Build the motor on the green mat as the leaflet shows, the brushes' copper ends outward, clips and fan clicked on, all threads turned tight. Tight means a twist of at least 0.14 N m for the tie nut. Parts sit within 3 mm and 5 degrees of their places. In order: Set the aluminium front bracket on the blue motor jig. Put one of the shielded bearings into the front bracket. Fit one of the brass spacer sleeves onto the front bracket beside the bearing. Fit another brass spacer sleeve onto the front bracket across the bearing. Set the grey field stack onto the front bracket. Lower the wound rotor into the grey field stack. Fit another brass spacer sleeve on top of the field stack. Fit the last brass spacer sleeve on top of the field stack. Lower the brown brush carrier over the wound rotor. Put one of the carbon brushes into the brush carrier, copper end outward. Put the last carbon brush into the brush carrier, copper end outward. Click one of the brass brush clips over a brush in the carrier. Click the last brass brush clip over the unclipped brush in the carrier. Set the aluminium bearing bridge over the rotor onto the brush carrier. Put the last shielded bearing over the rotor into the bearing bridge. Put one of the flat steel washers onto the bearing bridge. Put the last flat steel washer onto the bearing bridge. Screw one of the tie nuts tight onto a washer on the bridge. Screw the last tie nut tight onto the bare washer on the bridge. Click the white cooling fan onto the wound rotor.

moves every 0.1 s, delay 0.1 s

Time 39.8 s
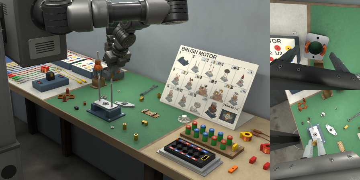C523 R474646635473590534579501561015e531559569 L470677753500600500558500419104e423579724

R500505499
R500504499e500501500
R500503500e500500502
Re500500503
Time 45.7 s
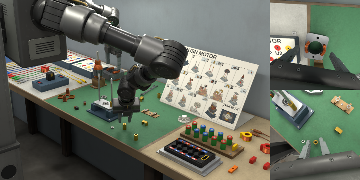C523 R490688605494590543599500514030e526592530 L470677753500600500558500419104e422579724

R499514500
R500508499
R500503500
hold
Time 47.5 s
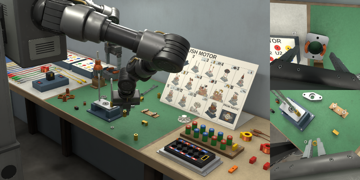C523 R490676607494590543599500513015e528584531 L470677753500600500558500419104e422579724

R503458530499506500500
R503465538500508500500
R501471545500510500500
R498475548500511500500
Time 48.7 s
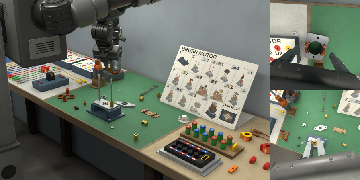C523 R470642645512590542596501472015e513546607 L470677753500600500558500419104e422579724

R474508503500506500500e457496540
R485507502500504500500e472500524
R494505500e488501510
R498502499
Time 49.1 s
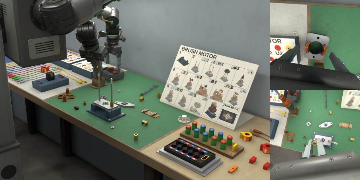C523 R459644647516590541593500463015e496543625 L470677753500600500558500419104e422579724

hold
hold
hold
hold
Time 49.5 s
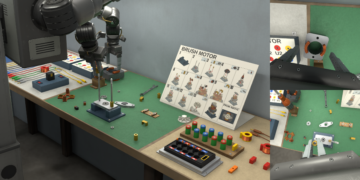C523 R459644647516590541593500463015e495543626 L471677753500600500558500419104e422579724

R500500501
R501501502
R502502504
R503502505
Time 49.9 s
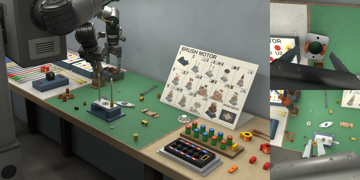C523 R459644647516590541593500463015e495543625 L470677753500600500558500419104e422579724

R503502505
R502502504
R501503503
R501504502
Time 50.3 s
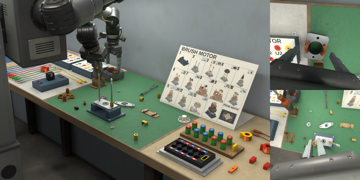C523 R460645649516590540593500463015e497545624 L470677753500600500558500419104e422579724

R500505501
R500505500
R500505500
R500504500
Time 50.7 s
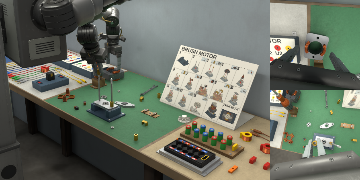C523 R460647650516590540593500463015e497547624 L470677753500600500558500419104e422579724

hold
hold
hold
R500506500
R500513500
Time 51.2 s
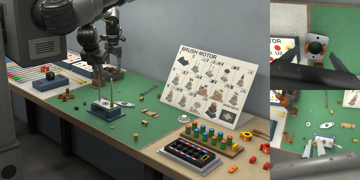C523 R460648650516590541593500463015e497548625 L470677753500600500558500419104e422579724

R500524499
R500530499
R500535500
R500535500e511547491
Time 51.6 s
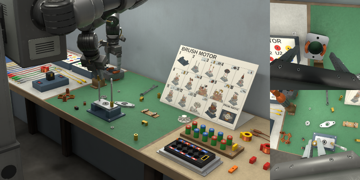C523 R460657650516590540593500463015e499557625 L470677753500600500558500419104e422579724

R500535499e511549487
R500536499e509546486
R500535499e505536489
R500532500e503530490
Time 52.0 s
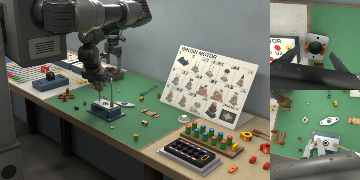C523 R460669650516590540593500463015e502575621 L470677753500600500558500419104e422579724

R500523500
R500514500
R500506499
R499502499500500500510
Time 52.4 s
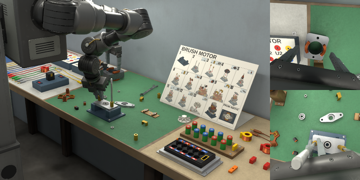C523 R460680650516590540593500463015e503584618 L470677753500600500558500419104e422579724

hold
R499501500
hold
hold
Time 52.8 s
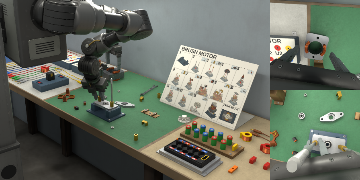C523 R460681650516590540593500463025e503585618 L470677753500600500558500419104e422579724

hold
L500504499500499500500
L500510498500498500500
L500517498500498500500
L501519499
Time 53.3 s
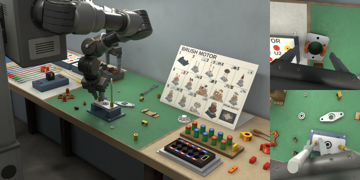C523 R460681650516590540593500463025e503585618 L470679752500600500559500419104e423580723

L500518499
L500513500
L500508500
hold
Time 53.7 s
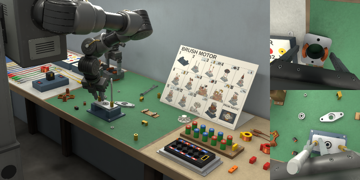C523 R460681650516590540593500463025e503585618 L470686752500600500560500420104e425586720

hold
L500500500500500500471
hold
hold
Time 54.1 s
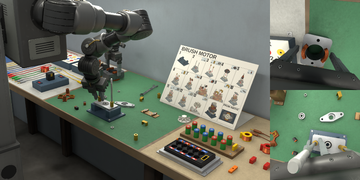C523 R460681650516590540593500463025e503585618 L471687752500600500560500420104e425588719

hold
hold
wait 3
R500496500 L500496500
R500490500 L500490500
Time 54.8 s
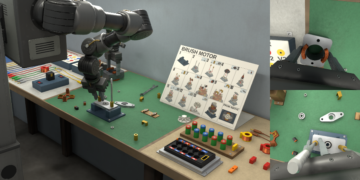C523 R460681650516590540593500463025e503585618 L471687752500600500560500420084e425588719

R500479500 L500477499
R499468499 L500461499
R499455498 L501444497501501499500
R498448497e494449513 L499432493500502499500
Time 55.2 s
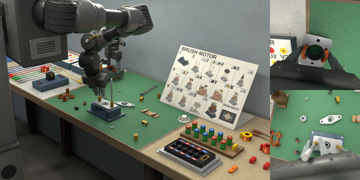C523 R460676651516590540593500463025e503579620 L470684752499600500560500420084e423582723

R499443497e493442511 L499430487500504499500
R500443497500500500505e495441504 L499433484500505499500
R504448496499499500500e504447492 L499441477500508500500
R511457493499498501500e514455480 L500443473500510500500
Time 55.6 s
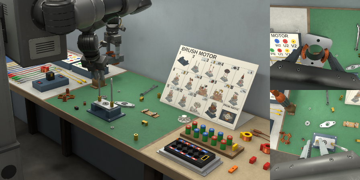C523 R460656650516590541593500463025e501557623 L470661750500600500557500418084e416563731

R521473488497496501500e527474467 L499448465500512500500
R531486483496494502500 L499451460500514499500
R539499477494493502500 L498458454500516500500
R545507473493492502500 L498464450500518500500
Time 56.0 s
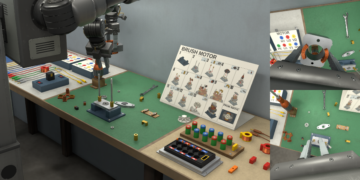C523 R467641647513592538595500468030e510545611 L469641737500600500542500409084e412549733

R547512470492490502500 L498469447500519500500
R545513467492490502500 L497473445499520500500
R540513461491489502500e523510438 L496478443499520500500
R535513456491489501500e516506445 L495481443500520500500
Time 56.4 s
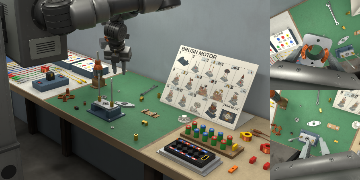C523 R486645636506596529598501479030e527552584 L469630718500600500518500402084e412540731

R528513451491489501500e512505448 L496483442500521500500
R521513447492490500500e508505454 L496484442500521500500
R514513443492490500500e505507457 L496486442499521500500
R509514442492490500500e503508460 L496486443499520500500
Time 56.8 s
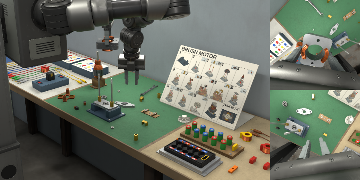C523 R498650618501598518600501494030e532554563 L467626696500600500490500401084e418536725

R505519443492491500500 L496487443500520500500
R502524445492492499500 L496488443500521500500
R501534450493493499500 L496491444500521500500
R501542458495493499500 L496494444500520500500e524495466
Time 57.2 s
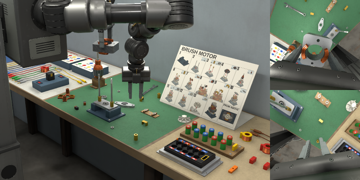C523 R501657596499600507600500506030e533559548 L466623674500600500463500407084e426532715

R500548469496495499500e496543478 L496504447500519500500e525502466
R500548479497497499500 L496515451499518500500e525509466
R500542488 L496525461499514500500e523517471
R500532495 L497529471500511500500e520522476
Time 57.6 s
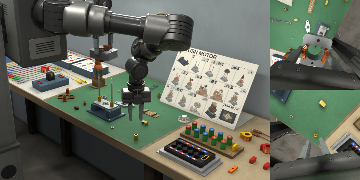C523 R501675582500600501599500513030e532574539 L465626653500600500439500421084e436534702

R499520500 L497526483500507500500e514521484
R498511501 L497519490e508515491
L498509496500501500500e504508495
L499502499e502502496
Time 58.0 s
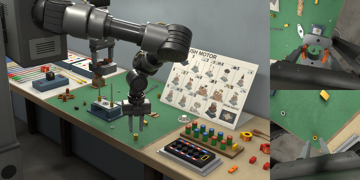C523 R502685581500600500599500513030e530581539 L464638644500600500431500428084e443543695

L499497500e500499499
Le499497500
Le499497500
Le499496500
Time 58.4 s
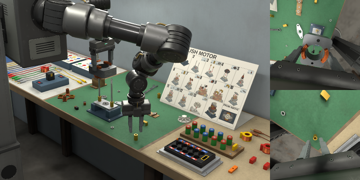C523 R501686581500600501599500513030e530581539 L464640644500600500431500428084e444544694

Le499496500
Le499496499
Le499496499
Le499496500
Le499497501
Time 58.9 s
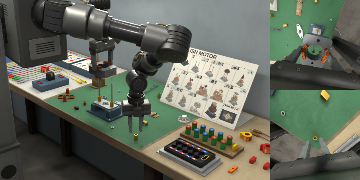C523 R501686581500600501599500513030e530581539 L464640644500600500431500428084e443544695

Le499497501
Le499497500
Le499496500
L498494499e499495500
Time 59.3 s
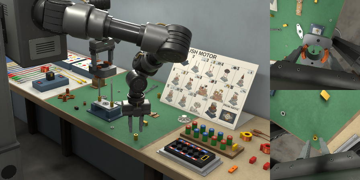C523 R501686581500600501599500513030e530581539 L464640644500600500431500428084e443545695

Le499495500
L498494499e499496500
Le499496500
Le499496500
Le499496500
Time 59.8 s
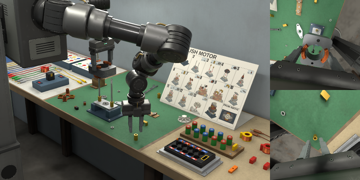C523 R501686581500600501599500513030e530581539 L464640644500600500431500428084e443544695

Le499496500
Le499496500
Le499496500
L500495498e500496499
L502495497e501497497
L503496496e502499495
L503496496e502499494
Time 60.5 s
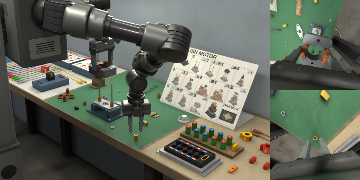C523 R501685581500600501599500513030e530581539 L465640644500600500431500428084e444544694

L503496496e501497496
L503496496e501497495
L503496496e501497496
L502496497e501499497
